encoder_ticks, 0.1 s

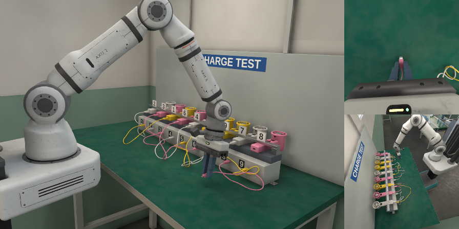R joints 34 45 105 -6 40 160, 464 -289 44, -16 2 -99, 15 99 0, 11. Torso joints 533. Base. Camera -308 -822 472, 72 66 -23, 68 -73 2
2432,2555,3238,1976,2500,3871,11,533,0,0,2048

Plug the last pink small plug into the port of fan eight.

2418,2523,3255,1930,2502,3737,0,533,0,0,2048
